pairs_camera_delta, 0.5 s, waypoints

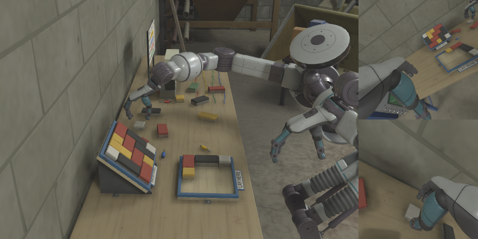R -199 -18 1993, -1 90 43, -99 -8 14, 66, tips 21 15 154, 30 101 155, 6 101 155. L 361 106 1228, 0 90 43, 100 0 1, 119, tips 21 14 152, 30 -130 154, 6 -130 154. Base. Camera 914, 0 -90 -43

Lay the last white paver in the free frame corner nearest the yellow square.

R: position x=+0 y=+33 z=+16 rotation rx=-0.2 ry=-0.7 rz=-0.4 grip=-19 thumb thumb_x=+0 thumb_y=+10 thumb_z=+0 index index_x=+0 index_y=-10 index_z=+0 middle middle_x=+0 middle_y=-10 middle_z=+0 | L: position x=+0 y=+0 z=+0 | base forward=+0 left=+0 turn_left=+0.0
